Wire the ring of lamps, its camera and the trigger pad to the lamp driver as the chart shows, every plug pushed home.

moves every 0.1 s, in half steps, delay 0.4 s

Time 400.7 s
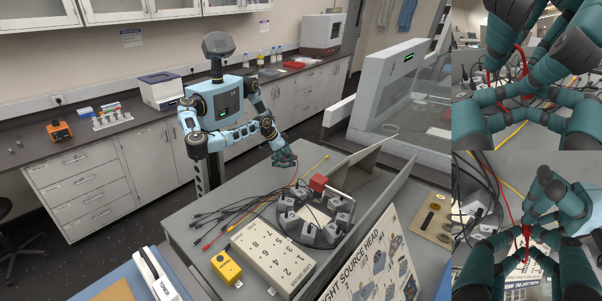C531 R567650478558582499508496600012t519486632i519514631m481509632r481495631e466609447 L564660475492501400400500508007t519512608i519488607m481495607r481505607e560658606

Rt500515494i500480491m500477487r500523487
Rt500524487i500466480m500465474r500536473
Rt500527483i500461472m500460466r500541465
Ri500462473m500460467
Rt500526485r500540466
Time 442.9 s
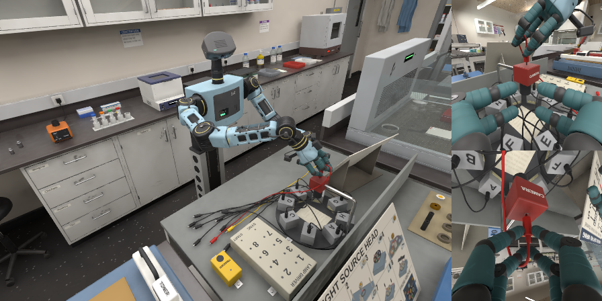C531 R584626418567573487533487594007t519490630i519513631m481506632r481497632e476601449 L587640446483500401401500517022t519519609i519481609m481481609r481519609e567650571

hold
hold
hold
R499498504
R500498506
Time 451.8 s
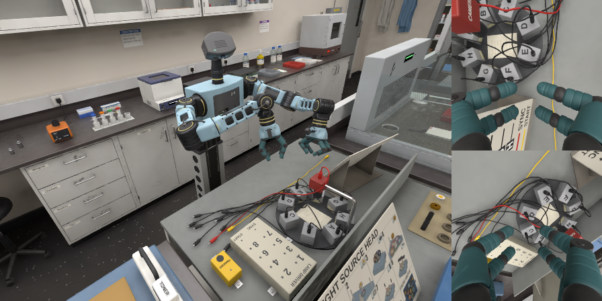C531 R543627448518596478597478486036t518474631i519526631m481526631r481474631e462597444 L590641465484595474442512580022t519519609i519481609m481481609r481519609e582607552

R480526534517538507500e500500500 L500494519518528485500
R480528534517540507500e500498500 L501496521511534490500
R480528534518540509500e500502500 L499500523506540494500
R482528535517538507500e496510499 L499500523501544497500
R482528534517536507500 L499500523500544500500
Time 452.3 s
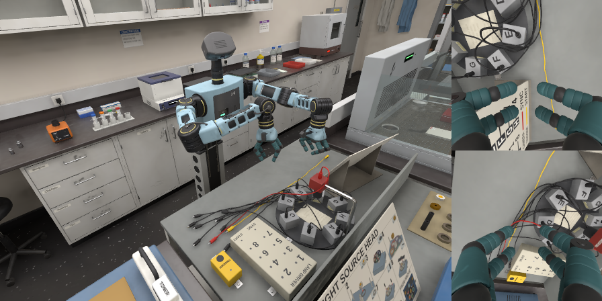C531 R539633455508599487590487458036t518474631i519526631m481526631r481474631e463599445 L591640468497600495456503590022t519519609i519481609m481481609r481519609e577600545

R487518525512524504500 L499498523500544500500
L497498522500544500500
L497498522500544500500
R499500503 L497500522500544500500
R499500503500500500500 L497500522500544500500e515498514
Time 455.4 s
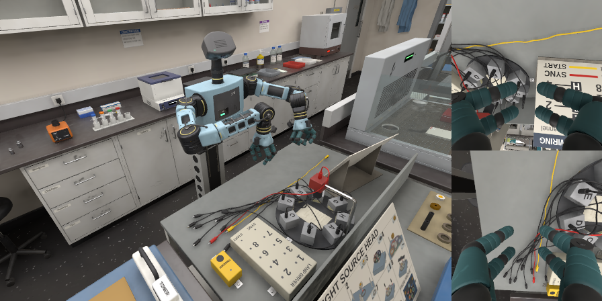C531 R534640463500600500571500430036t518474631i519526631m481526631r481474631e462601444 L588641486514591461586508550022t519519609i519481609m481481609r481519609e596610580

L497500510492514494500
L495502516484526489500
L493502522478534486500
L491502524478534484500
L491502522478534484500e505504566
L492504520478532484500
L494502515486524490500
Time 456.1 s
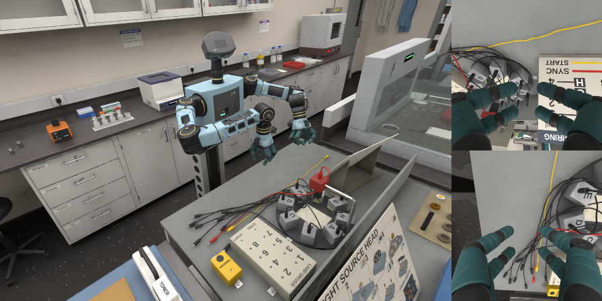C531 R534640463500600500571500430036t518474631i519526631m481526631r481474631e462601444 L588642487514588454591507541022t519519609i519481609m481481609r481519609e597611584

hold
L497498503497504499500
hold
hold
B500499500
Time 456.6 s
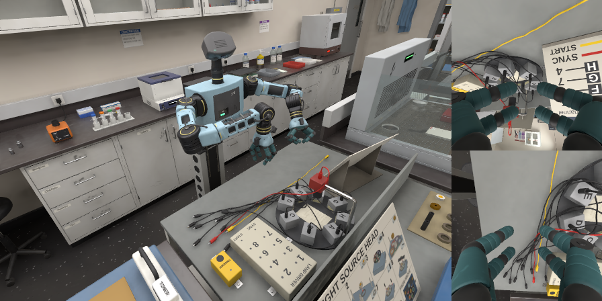C531 R534640463500600500571500430036t518474631i519526631m481526631r481474631e462601444 L586642491511578439598500518022t519519609i519481609m481481609r481519609e597612598

B498492498
B495480495
B492467492
B490456489
B488448486
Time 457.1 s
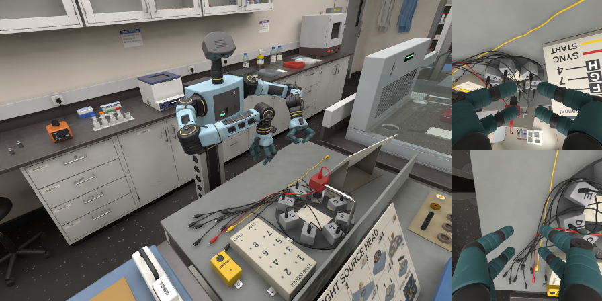C531 R534640463500600500571500430036t518474631i519526631m481526631r481474631e462601444 L586642491510578438599500517022t519519609i519481609m481481609r481519609e597612599

B487444486
B487446486
L504500505 B488451488
B490460490
B493471493
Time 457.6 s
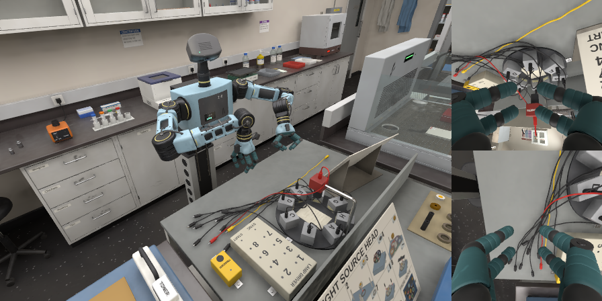C531 R506640446500600501568500427036t518474631i519526631m481526631r481474631e433601431 L560642472508578438599500512022t519519609i519481609m481481609r481519609e576612579

B497485496
hold
hold
hold
hold
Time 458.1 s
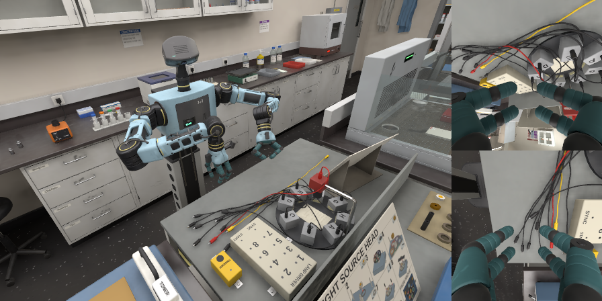C531 R485640435500600501566500425036t518474631i519526631m481526631r481474631e413601423 L539642459506578438600500509022t519519609i519481609m481481609r481519609e560612566

hold
hold
hold
hold
hold
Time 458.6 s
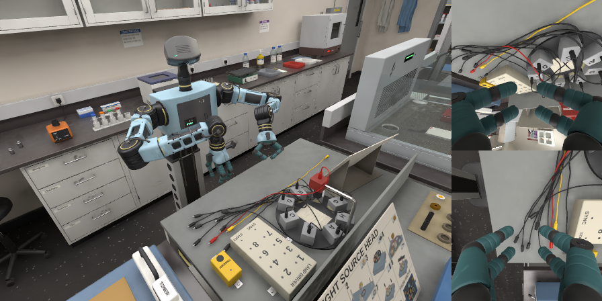C531 R487640436500600500566500425036t518474631i519526631m481526631r481474631e413601423 L541642460506578437600500509022t519519609i519481609m481481609r481519609e560612566

hold
hold
hold
Rt500497501i500503501m500503501r500497501
Rt500487503i500513503m500513503r500487503
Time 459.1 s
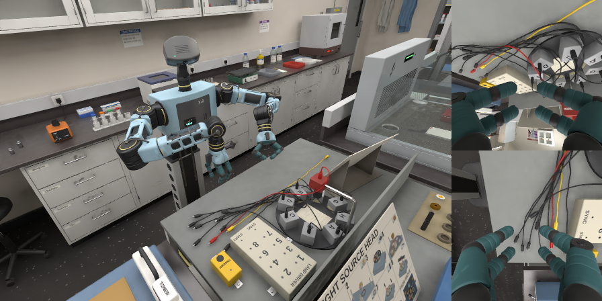C531 R487640436500600500566500425036t518474631i519526631m481526631r481474631e413601423 L541642460506578437600500509022t519519609i519481609m481481609r481519609e560612566

Rt500475503i500527503m500527503r500473503
Rt500467500i500533500m500534500r500466500
Rt500475497i500528497m500529497r500472497
Rt500485497
hold
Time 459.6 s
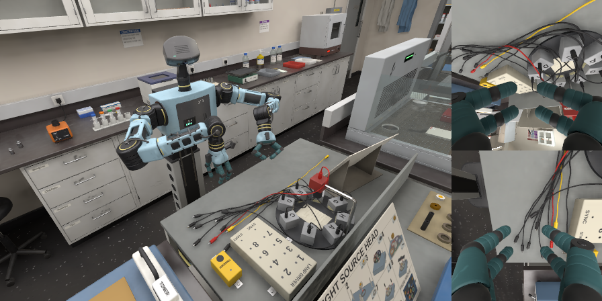C531 R487640436500600500566500425051t518466633i519533633m481533633r481467633e413601423 L541642459506578438600500509022t519519609i519481609m481481609r481519609e560612566

Rm500503499
Ri500502500
Lt500502504i500498504m500497504r500502504
Lt500512514i500487514m500487514r500513514
Lt500528521i500470522m500469522r500530522
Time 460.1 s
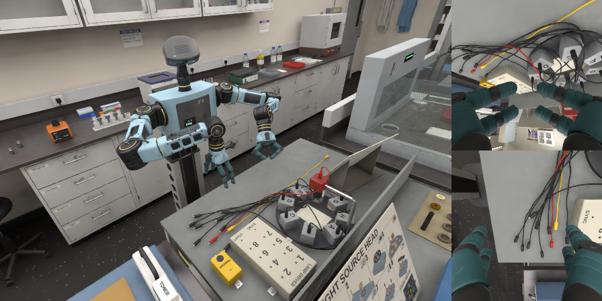C531 R487640436500600500566500425112t518434631i519566631m481566631r481435631e413601423 L541642459506578437600500509022t519519609i519481609m481481609r481519609e560612566

Lt500538517i500460518m500459518r500541518
Lt500531508i500465508m500465508r500535509
Li500479501
Lt500508499
hold
Rt500501500i500499500m500499500r500501500 Lt500501500i500501500m500501500r500499500
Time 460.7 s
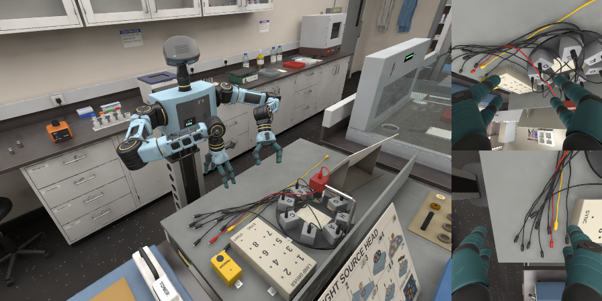C531 R487640436500600500566500425112t518434631i519566631m481566631r481435631e413601423 L541642459506578437600500509089t519554632i519448632m481448632r481552631e560612566

R489500499500502500500t500512500i500488500m500488500r500512500 L493498498t500488500i500512500m500513500r500488500
R477500495500508500500i500488500 L484498495i500512500
R466498493500512500500t500510499i500489499m500489499r500511499 L475498489500502500500t500489500i500511500m500511500r500489500
R459498491500512500500t500510499i500490499m500490499r500510499 L471498489t500489500i500511500m500511500r500490500
R459502491500512500500t500511498i500489499m500489499r500511498 L471498489t500489500i500511500m500512500r500489500
R463506491500512500500t500512491i500488493m500488492r500512491 L471496489t500489500i500511500m500511500r500489500
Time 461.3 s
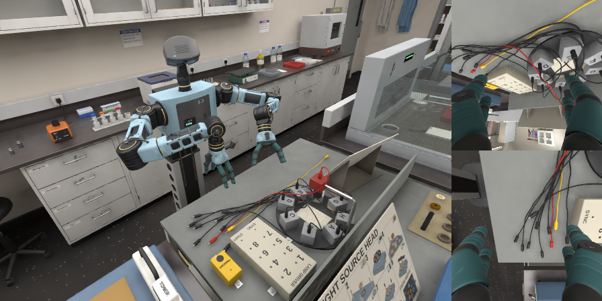C531 R486640436500600500565500424109t518438632i519563632m481563632r481438632e412601423 L540642459506578437600500509109t519562632i519437631m481438631r481563632e560612566

R468510492500512500500t500515485i500486487m500487487r500515486 L473496488500502500500t500489500i500511500m500511500r500490500
R470514491500510500500t500515484i500483483m500484483r500516484 L473498488t500489500i500511500m500511500r500490500
R472520493500510500500t500511488i500487486m500487486r500513487 L473498490t500489500i500511500m500512500r500489500
R473524494500508500500t500509492i500490490m500490490r500509491 L473498490500502500500t500488500i500512500m500512500r500489500
R475526496501508502500t500508496i500492494m500491494r500508494 L473498488t500488500i500512500m500512500r500488500
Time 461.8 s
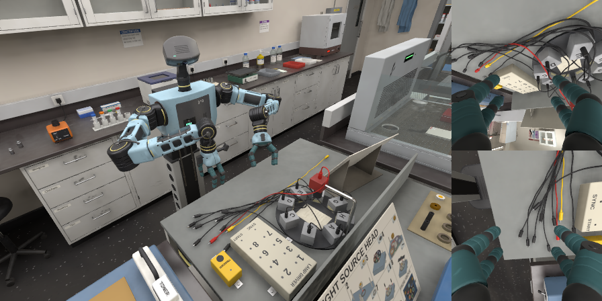C531 R478641433500600500558500419071t518457628i519545630m481545630r481456629e404601422 L535642457505578438600500508072t519543631i519455631m481456631r481545632e559613561

R475528496501508502500t500507498i500492497m500491497r500508497 L473498488t500494499i500512499m500507499r500487499
R478530497500508500500t500504499i500496498m500498498r500502498 L473498490t500495499i500506499m500506499r500494499
R478530497500508500500i500496499m500496499r500504499 L473498490498502501500t500497500i500505500m500505500r500494500
R478530497498506501500t500502499i500497498m500497498r500503498 L471498491t500496499i500504499m500505499r500496499
R477532495498506501500t500503498i500494497m500494497r500506497 L471498489t500491497i500513496m500513496r500487496
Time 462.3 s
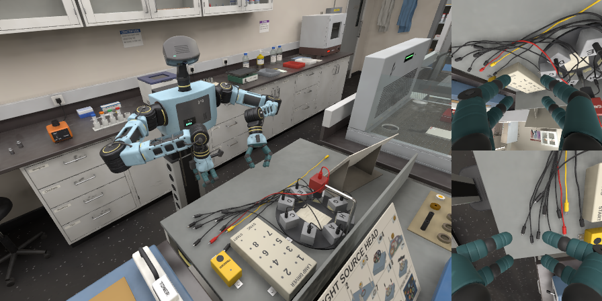C531 R472646431500600500551500414031t518478610i519525611m481524610r481476610e396604423 L528641453504578438600500507034t519523632i519473632m481474631r481528632e558614554

R477532495500506500500t500501499i500498499m500498499r500502499 L473498488499502498500t500497499i500505499m500504499r500495499
R477530495500508500500t500499501i500500501m500500501r500500501 L473498488t500503501i500498501m500498501r500501501
R480530496500508500500 L473498490500502500500
R478530497500508500500 L473498490500502500500
R478532497500508500500 L473496490
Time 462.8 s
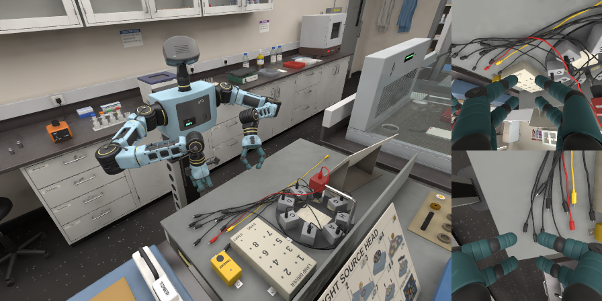C531 R467653430500600500547500412021t518482608i519519608m481519608r481481608e391605424 L523641450503578437600500506019t519517630i519482630m481482630r481519630e557615550

R477530495500508500500r500499500 L473496490500502500500
R478530497500506500500 L473498490
R478530497500506500500 L473498490
R480530496500506500500 L473498490498502501500
R479530494498508501500 L473498490
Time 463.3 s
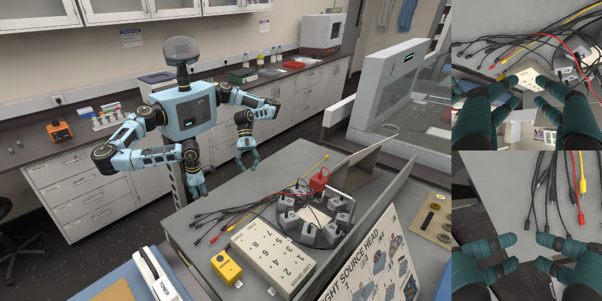C531 R462660428500600500541500409021t518481609i519519609m481519609r481482609e386607425 L517641447503578437600500505023t519520631i519480631m481481631r481519631e555615545

R478530497498508501500 L473498490500502500500
R478530497499508498500 L473498490
R475530496499508498500 L473498490500502500500
R475528496500508500500 L473498490
R475526496498508501500 L473496490
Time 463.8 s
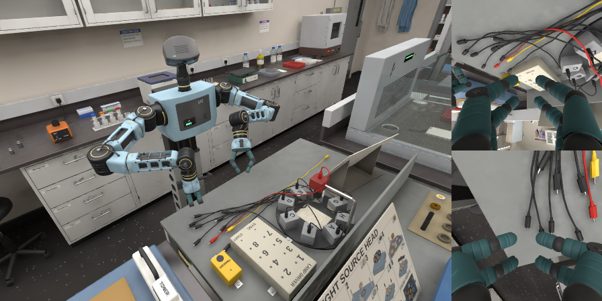C531 R457668426500600500536500407021t518481609i519519609m481519609r481481609e381608427 L511641444502578437600500503024t519520631i519480631m481481631r481519631e553615539

R475526496500508500500 L476496491498502501500
R480520498500508500500 L481498494
R489512499 L489498498
hold
hold
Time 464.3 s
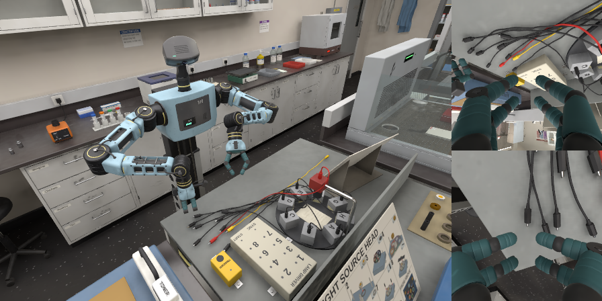C531 R451675425500600500530500405021t518481609i519519609m481519609r481481609e375609429 L504641441501578437600500502024t519520631i519480631m481481631r481519631e549615533

hold
hold
hold
hold
R501498504
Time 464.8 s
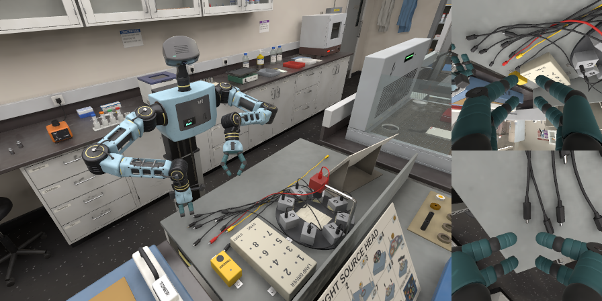C531 R450678424500600500527500404021t518481609i519519609m481519609r481481609e375609430 L502640439501578437600500502024t519520631i519480631m481481631r481519631e549615532

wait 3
R511518509
R522536514e527516491
R524546515e530518490
R519542513
R511536509
R506530506
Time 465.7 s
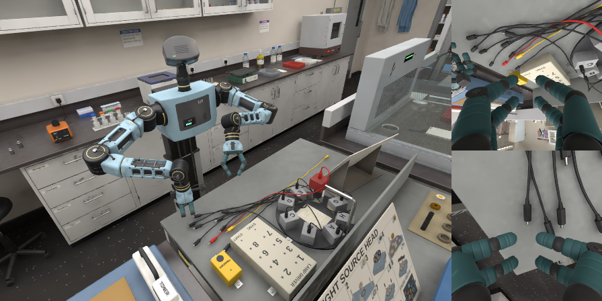C531 R451679425500600500527500404021t518481609i519519609m481519609r481481609e375609430 L502640440501578437600500502024t519520631i519480631m481481631r481519631e549615532

R502524506
R499522504
R499518504
R501514502
hold
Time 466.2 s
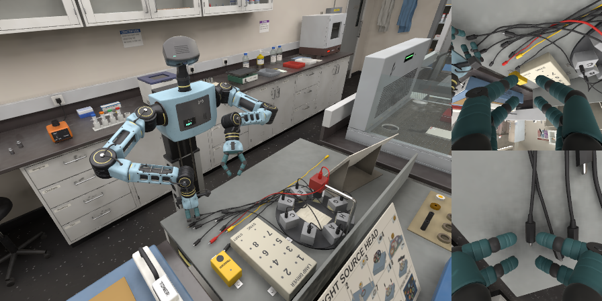C531 R454689426500600500527500404021t518481609i519519609m481519609r481481609e380613428 L502640440501578437600500502024t519520631i519480631m481481631r481519631e549616532

Ri500501500
hold
hold
Rt500504501i500496501m500496501r500504501
hold
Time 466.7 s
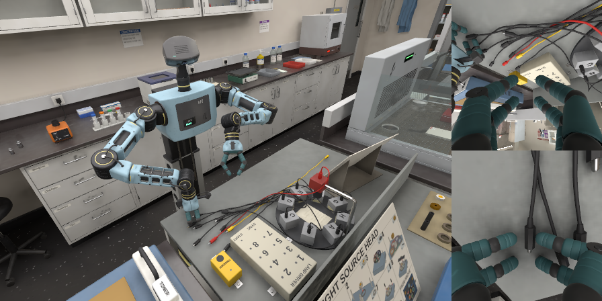C531 R454691427500600500527500404021t518481609i519518609m481519609r481481609e381614428 L502640440501578437600500502024t519520631i519480631m481481631r481519631e549616532

R499504503t500505500i500495500m500495500r500504500
Rt500505500i500495500m500495500r500505500
R499504503t500505500i500495500m500495500r500505500
Rt500499501i500501501m500496501
Rm500496501r500504501
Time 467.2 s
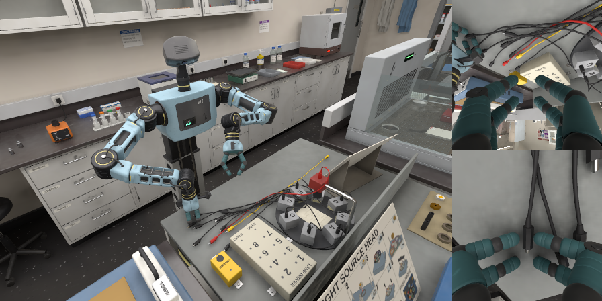C531 R454691427500600500527500404014t518485609i519515609m481515609r481484609e381614428 L502640440501578437600500502024t519520631i519480631m481481631r481519631e549616532

Ri500501500m500495500r500505500
Rm500495500
Rr500505500
Rt500501500i500497499m500499499r500502499
Rt500504497i500492495m500495495r500506495
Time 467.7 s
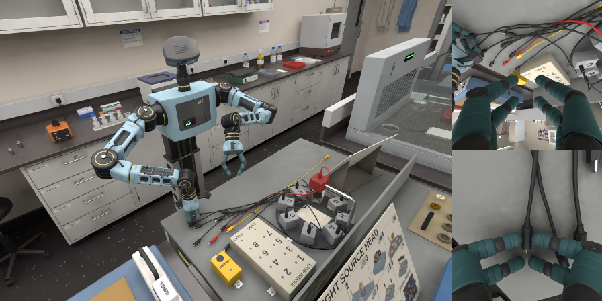C531 R454692427500600500527500404011t518487609i519514609m481509609r481490609e381614428 L502640440501578437600500502024t519520631i519480631m481481631r481519631e549616532

Rt500507495i500488492m500490491r500509491
Rt500507495r500510491
Rr500509493
Ri500490494
hold
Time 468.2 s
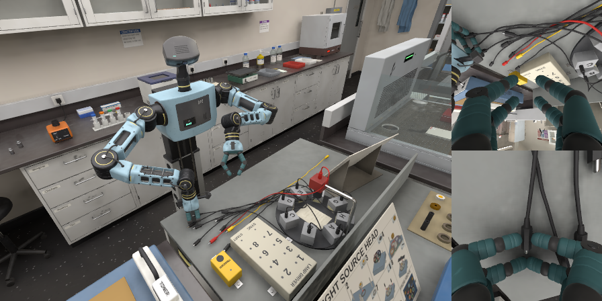C531 R454692427500600500527500404008t518488607i519512607m481505607r481494607e381615428 L502640440501578437600500502024t519520631i519480631m481481631r481519631e549616532

hold
R499490503
R499480503
R501470502499500496500
R503466503499500492500
R510464503501502483500
R513462502504504475500
R518460502506504466500
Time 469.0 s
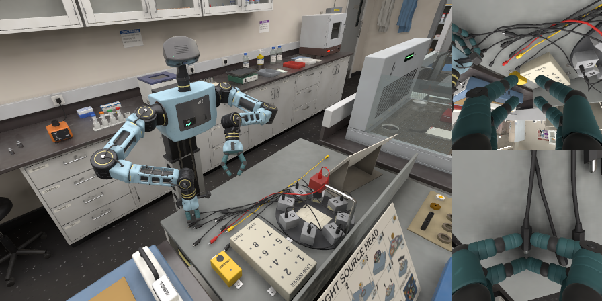C531 R454690427500600500527500404007t518488607i519511607m481505607r481494607e381614428 L502640439501578437600500502024t519520631i519480631m481481631r481519631e549616532

R522460503506504462500
R524462502505504458500
R528466501504506456500
R528468503506506456500
R531470504506506456500
